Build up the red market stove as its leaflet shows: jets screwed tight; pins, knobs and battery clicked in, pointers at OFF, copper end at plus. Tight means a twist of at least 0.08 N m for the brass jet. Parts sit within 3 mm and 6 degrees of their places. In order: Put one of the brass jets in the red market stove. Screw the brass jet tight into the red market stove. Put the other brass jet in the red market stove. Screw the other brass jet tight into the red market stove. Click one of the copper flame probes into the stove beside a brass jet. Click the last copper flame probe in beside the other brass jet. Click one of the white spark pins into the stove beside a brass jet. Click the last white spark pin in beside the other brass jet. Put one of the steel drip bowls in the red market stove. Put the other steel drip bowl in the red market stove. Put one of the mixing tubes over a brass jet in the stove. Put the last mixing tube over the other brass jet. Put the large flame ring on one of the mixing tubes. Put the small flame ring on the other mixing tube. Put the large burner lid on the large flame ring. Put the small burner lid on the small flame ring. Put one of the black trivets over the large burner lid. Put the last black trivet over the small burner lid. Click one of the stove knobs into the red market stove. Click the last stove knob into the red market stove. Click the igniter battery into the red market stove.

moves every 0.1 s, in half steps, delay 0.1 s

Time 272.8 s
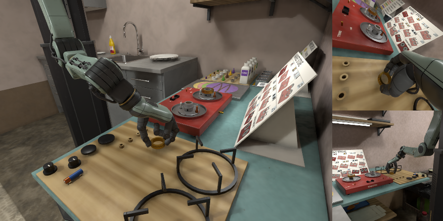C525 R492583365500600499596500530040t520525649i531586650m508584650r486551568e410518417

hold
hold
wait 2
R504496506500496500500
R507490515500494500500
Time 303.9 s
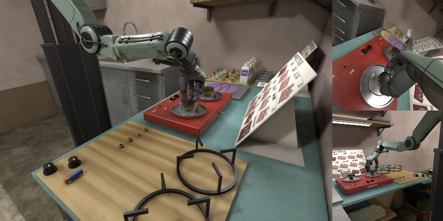C525 R523569414498600501554500584047t519522649i531589650m508588649r487552567e436507425

Rt500498500r500499506
Rr500499506
Rr500498505
Rr500498505
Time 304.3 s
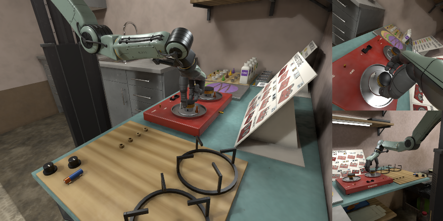C525 R523569414498600501554500584057t519518649i531594650m508594649r487550575e436507425

hold
hold
R500488500
R500478500
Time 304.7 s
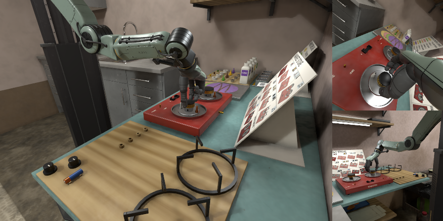C525 R523569414498600501554500584057t519518649i531594650m508594649r487548579e436507425

R498474499
R498476499
R500484500
hold
